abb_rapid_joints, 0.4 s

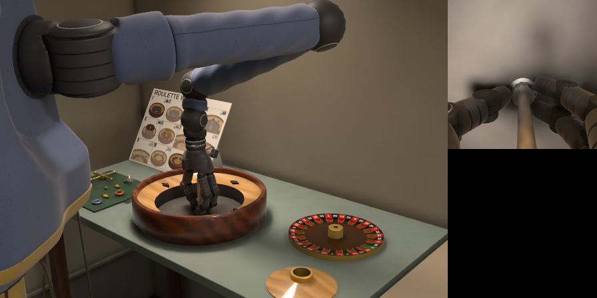R joints 96 51 -122 121 -66 -10 -78, 594 -302 36, -1 -2 -100, -57 -82 2, 24, tips 0 -24 176, 15 22 177, -15 22 177. Torso joints 758. Base. Camera -903 -731 716, 93 22 -31, 22 -98 -3
MoveAbsJ [96.4,50.6,-121.5,120.9,-66.3,-10.1,-77.8], vmax, fine, tool0;
g_MoveTo 23.5;
Set_thumb [0.0,-24.1,175.8];
Set_index [15.2,22.4,177.1];
Set_middle [-15.2,21.6,177.3];
Set_torso [758.4];
Set_base [0.0,0.0,0.0];

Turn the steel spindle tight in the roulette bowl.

MoveAbsJ [98.0,50.0,-123.9,121.6,-64.6,-10.4,-109.5], vmax, fine, tool0;
g_MoveTo 25.5;
Set_thumb [0.0,-24.2,175.7];
Set_index [15.2,23.8,178.1];
Set_middle [-15.2,22.8,177.3];
Set_torso [757.5];
